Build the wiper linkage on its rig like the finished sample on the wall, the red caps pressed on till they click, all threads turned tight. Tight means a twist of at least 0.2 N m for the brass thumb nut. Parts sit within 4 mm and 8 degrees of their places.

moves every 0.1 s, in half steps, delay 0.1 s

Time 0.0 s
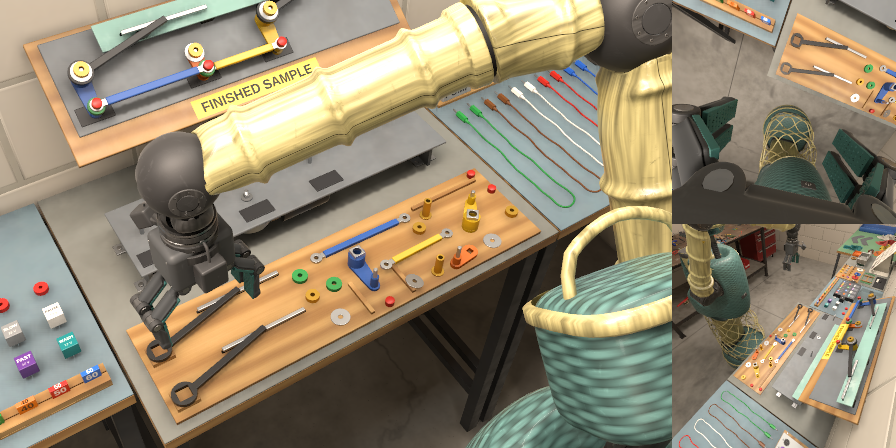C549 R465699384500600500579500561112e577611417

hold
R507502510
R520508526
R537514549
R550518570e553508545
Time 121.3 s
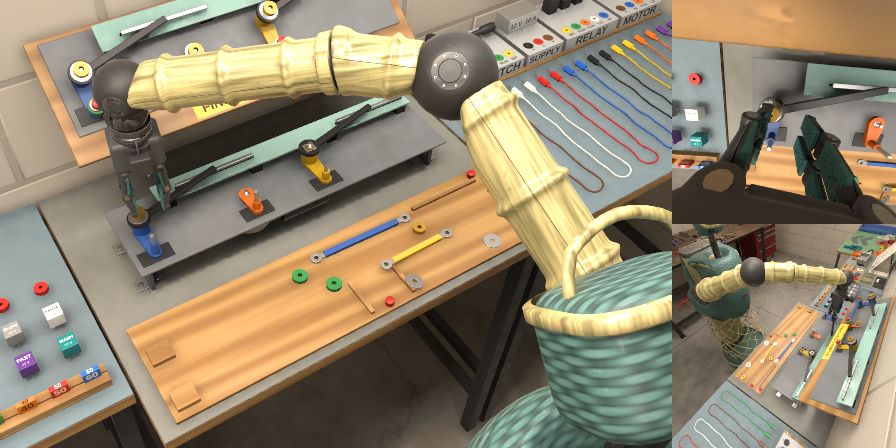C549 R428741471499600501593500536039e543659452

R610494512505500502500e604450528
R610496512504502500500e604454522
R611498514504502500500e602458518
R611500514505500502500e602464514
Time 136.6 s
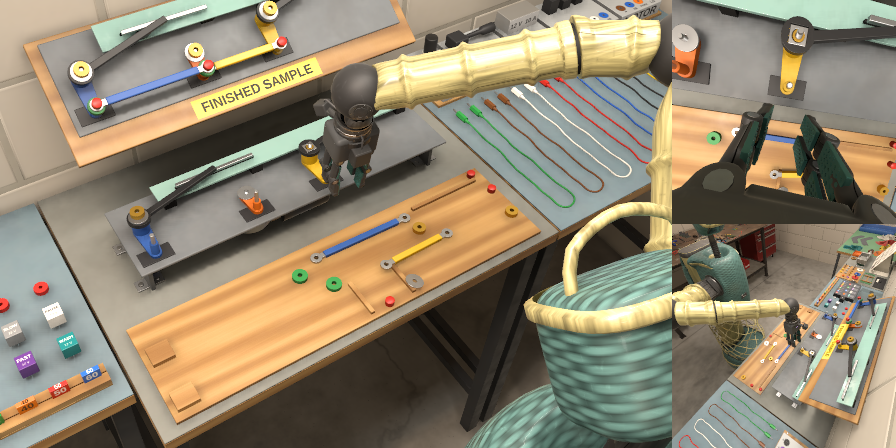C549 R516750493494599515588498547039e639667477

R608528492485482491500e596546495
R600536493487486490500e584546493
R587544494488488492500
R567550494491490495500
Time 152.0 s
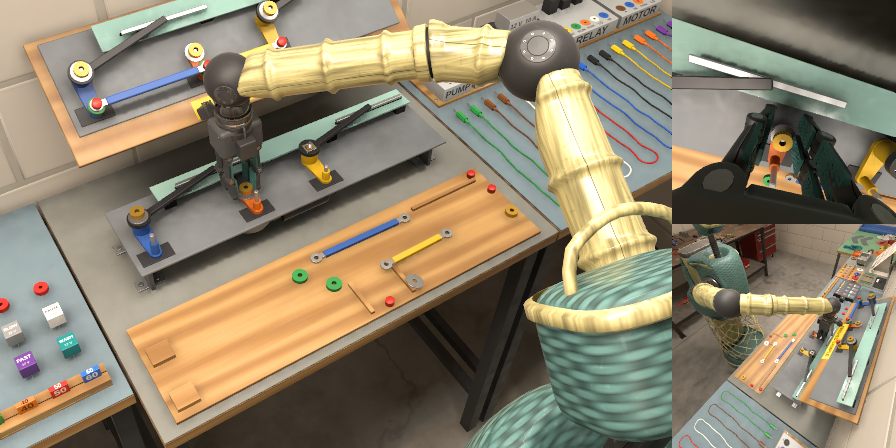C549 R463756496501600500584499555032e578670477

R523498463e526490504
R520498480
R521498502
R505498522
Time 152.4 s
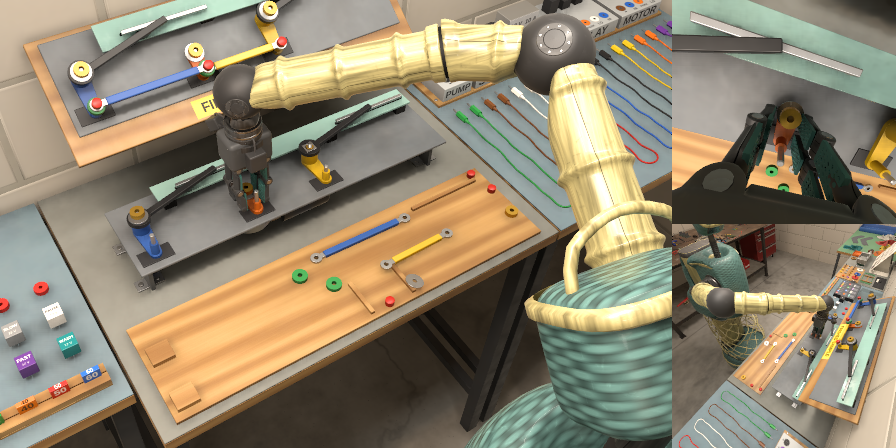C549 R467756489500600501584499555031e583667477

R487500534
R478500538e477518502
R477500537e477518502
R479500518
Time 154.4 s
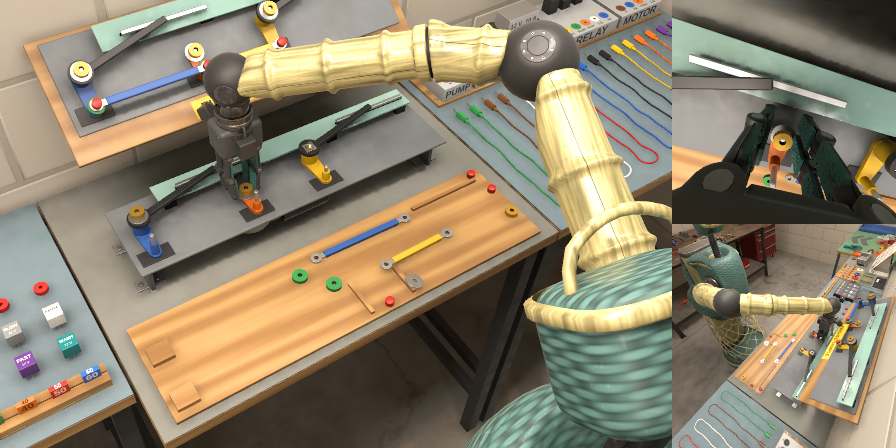C549 R463756496501600500584499555032e578670477

R503498488
hold
hold
hold
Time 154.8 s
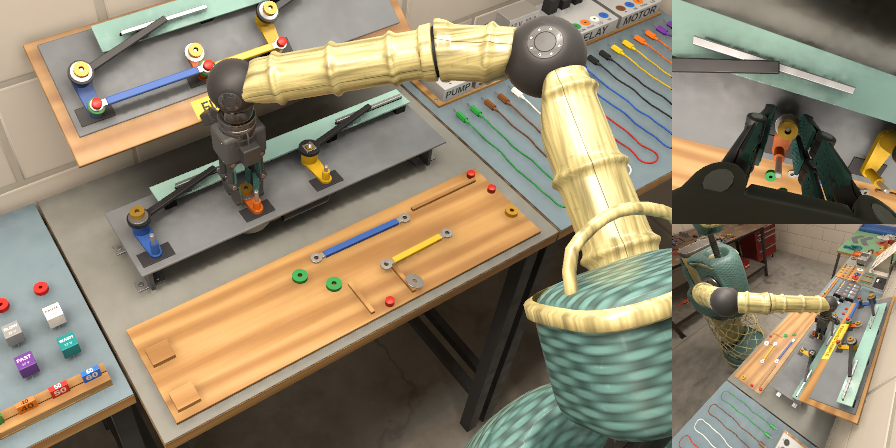C549 R464756493500600501584499555032e580668476

R508500479e512500503
R519500468
R524500474
R521498497
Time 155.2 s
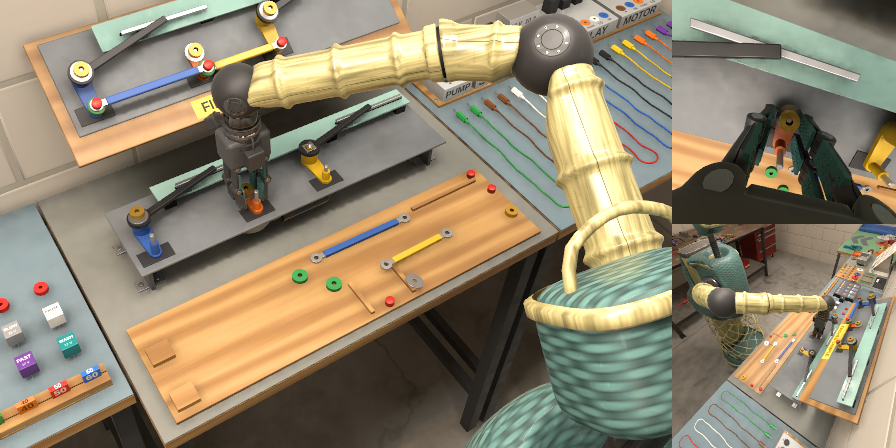C549 R467756490500600501584499555032e582668477

R505500522
R487502534
R477500541e477520503
R477500541
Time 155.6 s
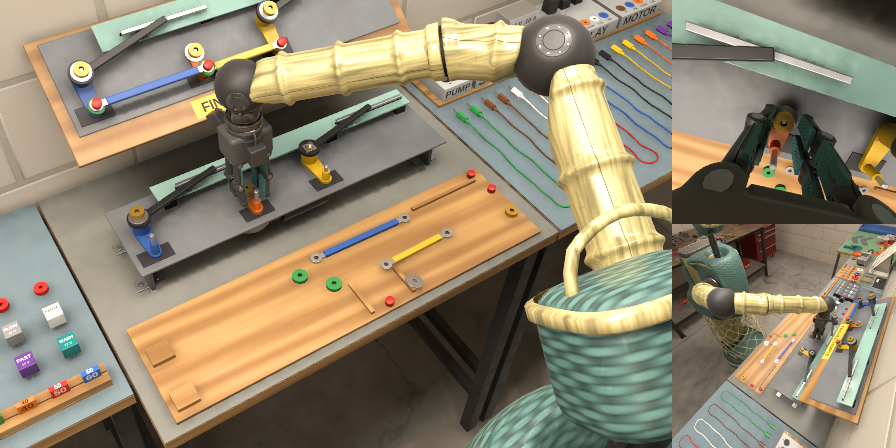C549 R466756493500600500583500555032e583668477

R478502519
R479500498
R493500475
R512498464
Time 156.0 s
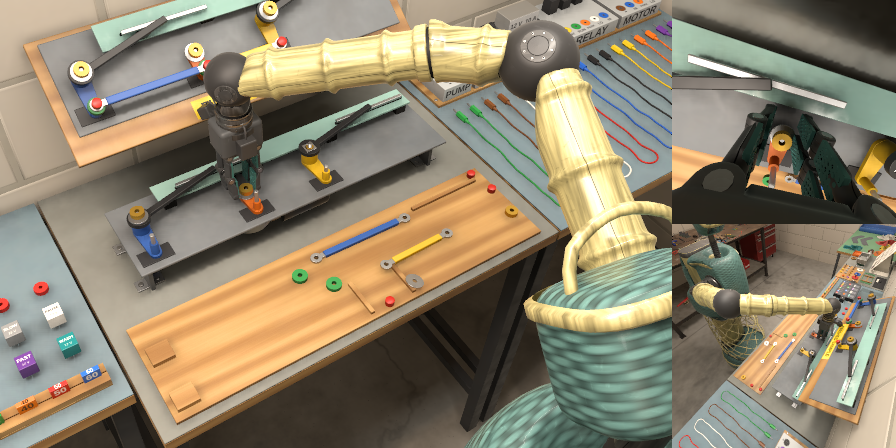C549 R463757496501600500584499555033e578670477

R521498458e525488502
R522498460e526492504
R523500477
R521498497
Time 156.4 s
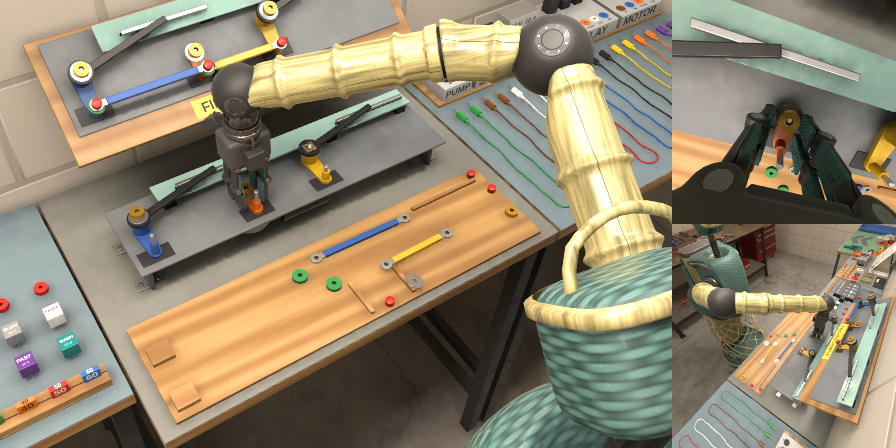C549 R467756490500600501584499555032e582668477

R504498520
R488500532498494501500
R482502523500462500500e485522506
R484500509502434499500e489528509
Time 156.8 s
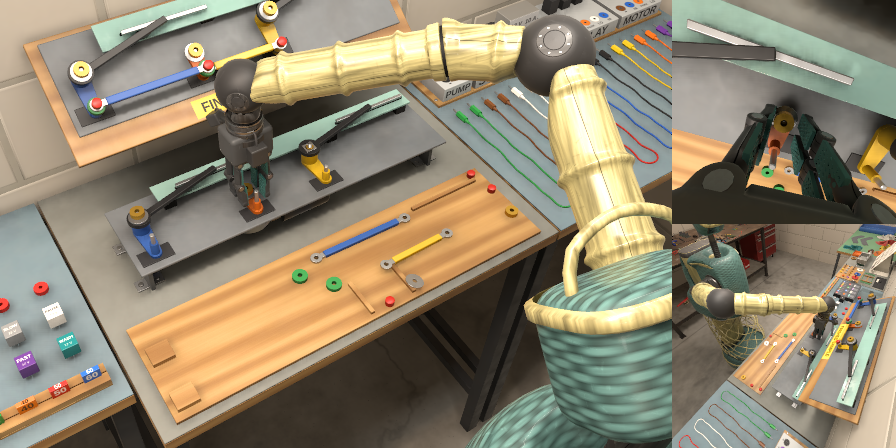C549 R466756493500600500576500564031e582670478

R492500501502450499500
R497498497500482500500
R498500496500496500500
hold
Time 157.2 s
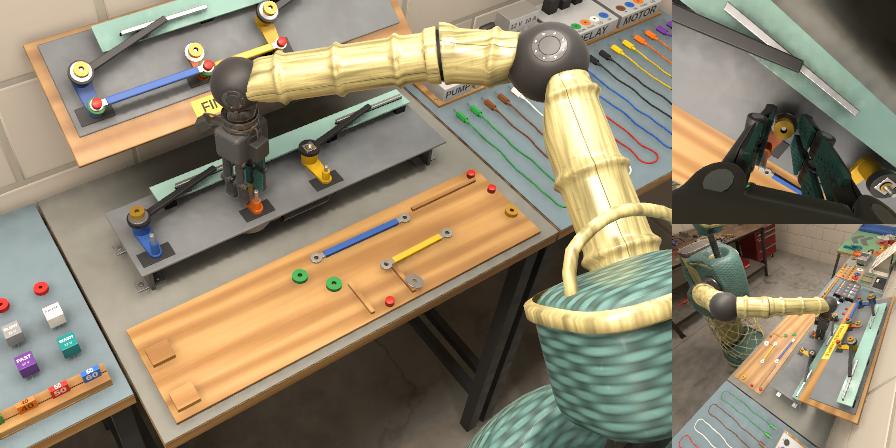C549 R465756493500600500560500580031e582672479

hold
hold
R499498498500500500469
hold
R500500500
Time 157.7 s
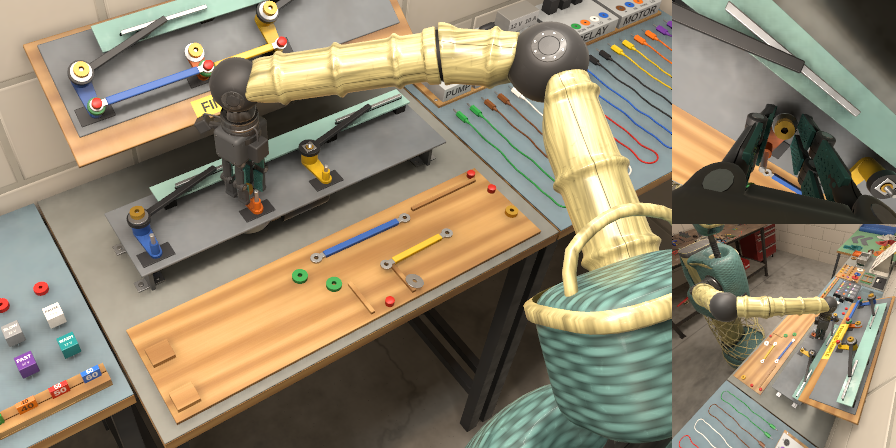C549 R465756493500600500560500580028e582672479

hold
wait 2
R499500498500502500500
R499500498500512500500
R499500498500522500500
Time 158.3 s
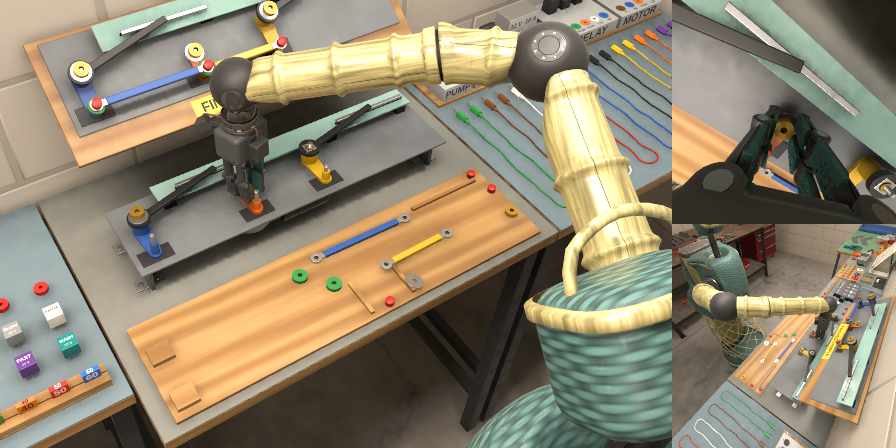C549 R465756494500600500560500580023e582672479

R499500498500528500500
R499500498500530500500
R499500498500530500500e499496498
R499500498500528500500
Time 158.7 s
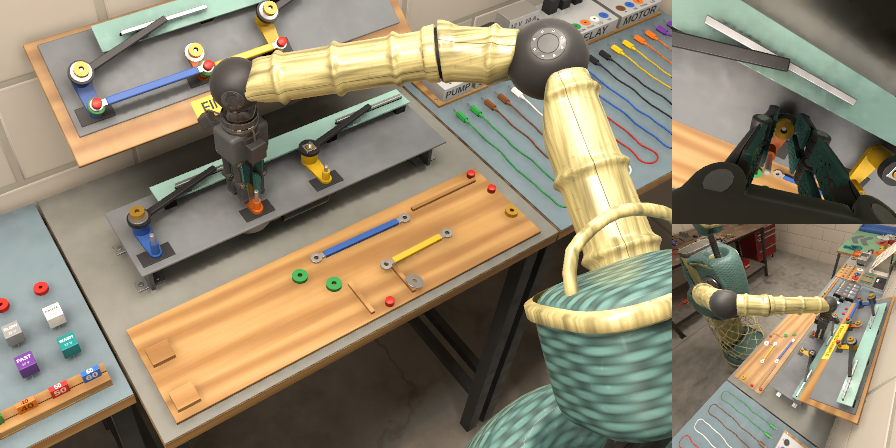C549 R465756494500600500574499568023e581670478

R499500498500520500500
hold
hold
R499500498500514500500
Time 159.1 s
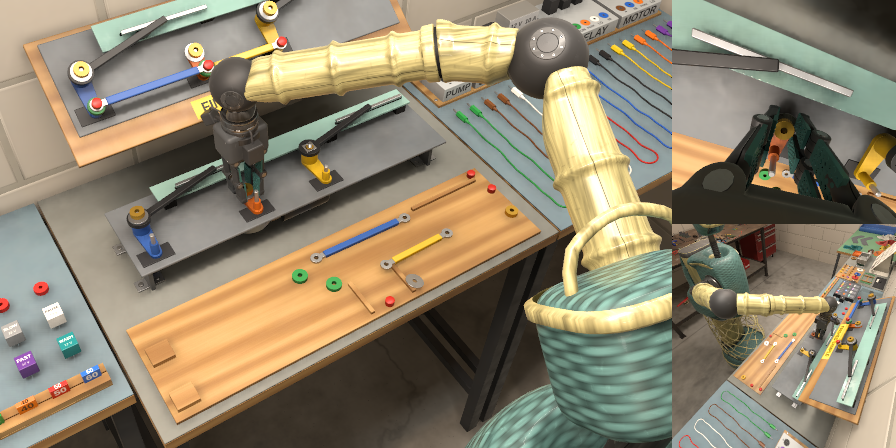C549 R465756494500600500581499559023e581670477

R499500498500528500500
R499500498500532500500
R499500498500532500500e498494496
R499500498500532500500
